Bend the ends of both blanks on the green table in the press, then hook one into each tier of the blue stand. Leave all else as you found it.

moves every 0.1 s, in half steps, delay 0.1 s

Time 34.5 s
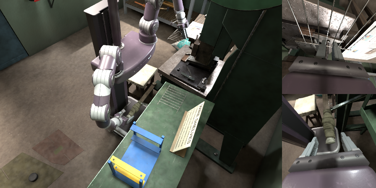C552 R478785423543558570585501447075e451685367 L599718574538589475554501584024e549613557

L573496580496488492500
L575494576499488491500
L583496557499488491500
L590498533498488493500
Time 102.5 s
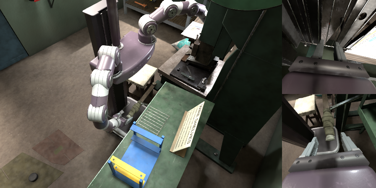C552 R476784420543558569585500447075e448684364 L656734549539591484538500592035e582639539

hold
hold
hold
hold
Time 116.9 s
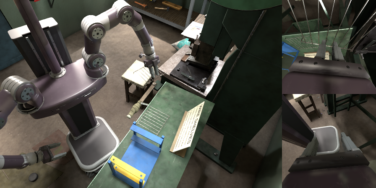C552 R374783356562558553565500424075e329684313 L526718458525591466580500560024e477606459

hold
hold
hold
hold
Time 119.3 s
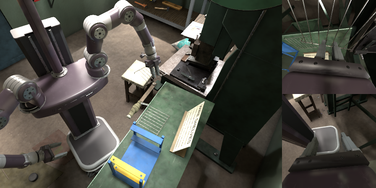C552 R375783357562558553565500424075e329684313 L526718458525591466580500560024e477606459

hold
hold
hold
hold
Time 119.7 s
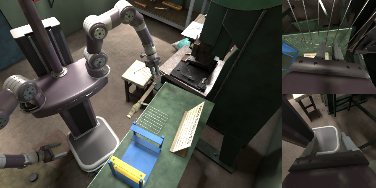C552 R375783357562558553565500424075e329684313 L526718458525591466580500560024e477606459

hold
hold
hold
hold
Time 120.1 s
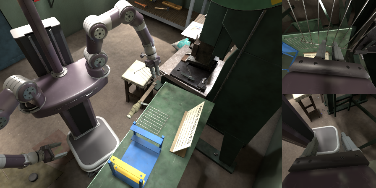C552 R375783357562558553565500424075e329684313 L526718458525591466580500560024e477606459

L512492452506500494500
L526484404512502488500
L528482376514502486500
L524486370512502488500
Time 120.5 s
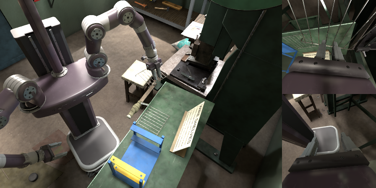C552 R375783357562558553565500424075e329684313 L531716446530591472580493560024e475603447

L510492368512502490500
L494492370514502490500
L470494372514500492500
L448494376514500496500
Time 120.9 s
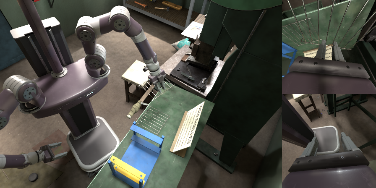C552 R375783357562558553565500424075e329684313 L533714419536592482579480558024e470602431

L426496386516502498500
L408498400518502498500
Re516498490 L392500418520502500500e486484420
L378500436522502502500
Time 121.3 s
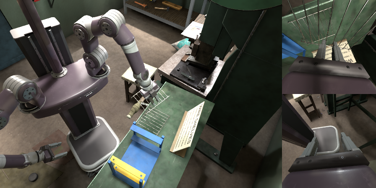C552 R375783357562558553565500424075e329684313 L517713396538592494579471554024e463597416

L368500454524500504500
L364502466522498504500
L368504460512492500500e452504434
L378506446502484496500e446514444
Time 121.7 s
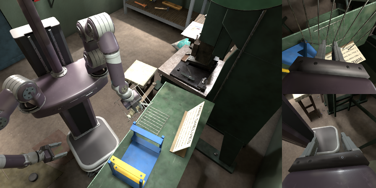C552 R375783357562558553565500424075e329684313 L491712387538592510578462550024e452594402

L406510418484476496500
L436516392466470496500
L458522378456468498500
L466522372450468504500
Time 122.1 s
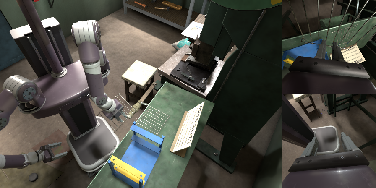C552 R375783357562558553565500424075e329684313 L475715368541591503565468569024e443599393

L464524372450468510500
L458524382454470512500
L470516426470482508500
L486506472486494504500
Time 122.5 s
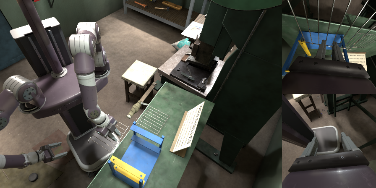C552 R375783357562558553565500424075e329684313 L468720343538591483548496588024e440607388

hold
hold
hold
hold
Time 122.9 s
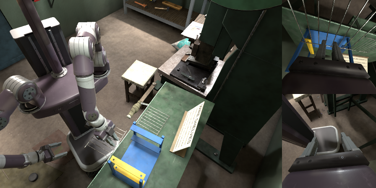C552 R375783357562558553565500424075e329684313 L467720342537591480547500588024e440607389

hold
L494504502
hold
hold
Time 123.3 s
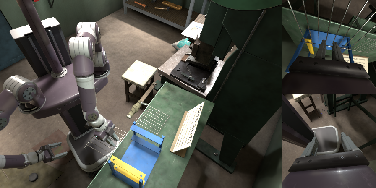C552 R375783357562558553565500424075e329684313 L467720342537591480547500588024e440607389

hold
hold
hold
hold
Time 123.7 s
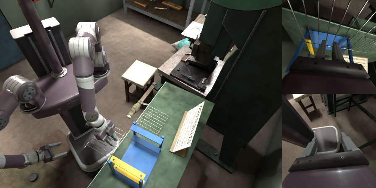C552 R375783357562558553565500424075e329684313 L467720342537591480547500588024e440607389

hold
hold
hold
hold
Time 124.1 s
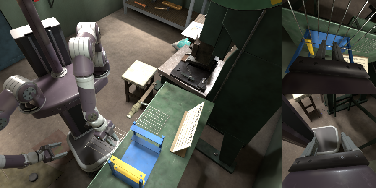C552 R375783357562558553565500424075e329684313 L467720342537591480547500588024e440607389

hold
L530502486
L562502470
L578504462502498498500
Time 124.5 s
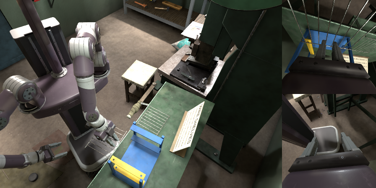C552 R375783357562558553565500424075e329684313 L471720340537591480547500588024e444608386

L578502462
L576502464e556524472
L576500464e558528474
R496502502 L576500464
